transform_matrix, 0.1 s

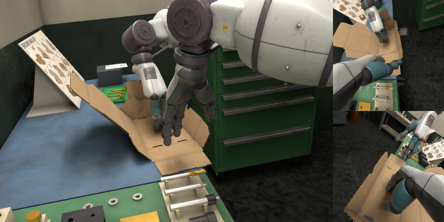R 877 35 877, 3 -15 -99, -20 97 -15, 37, tips 21 29 154, 30 85 154, 6 88 155. L 779 325 947, -23 30 -93, -56 74 38, 54, tips 93 -91 119, 35 -163 134, 6 -168 145. Base. Camera 848 883 1243, 0 -93 -38, -100 3 -9
right matrix: -0.980 -0.195 0.032 0.877 -0.198 0.969 -0.149 0.035 -0.002 -0.153 -0.988 0.877; gripper: 0.037; thumb: 0.021 0.029 0.154; index: 0.030 0.085 0.154; middle: 0.006 0.088 0.155
left matrix: -0.795 -0.562 -0.229 0.779 -0.607 0.737 0.298 0.325 0.001 0.376 -0.927 0.947; gripper: 0.054; thumb: 0.093 -0.091 0.119; index: 0.035 -0.163 0.134; middle: 0.006 -0.168 0.145
base: 0.000 0.000 0.000

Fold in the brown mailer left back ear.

right matrix: -0.980 -0.198 0.034 0.877 -0.201 0.964 -0.171 0.033 0.001 -0.175 -0.985 0.863; gripper: 0.044; index: 0.031 0.099 0.156; middle: 0.005 0.090 0.155
left matrix: -0.795 -0.561 -0.231 0.781 -0.607 0.737 0.298 0.326 0.003 0.377 -0.926 0.945; gripper: 0.032; thumb: 0.074 -0.127 0.092; index: 0.038 -0.175 0.122; middle: 0.007 -0.188 0.128
base: 0.000 0.000 0.001
